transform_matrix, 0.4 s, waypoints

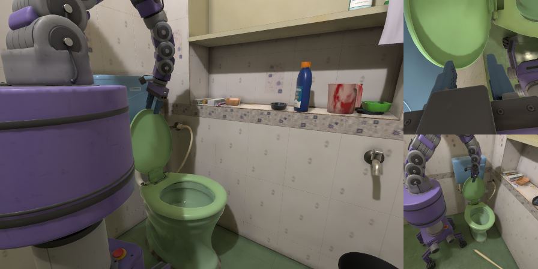R 536 47 805, 6 37 -93, -31 -87 -37, 47. Base. Camera -323 -450 930, 93 27 -26, 28 -96 0
matrix: 0.948 -0.312 0.061 0.536 -0.311 -0.874 0.374 0.047 -0.064 -0.374 -0.925 0.805; gripper: 0.047
base: 0.000 0.000 0.000

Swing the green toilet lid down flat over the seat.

matrix: 0.949 -0.311 0.058 0.563 -0.309 -0.870 0.384 0.114 -0.069 -0.383 -0.921 0.833
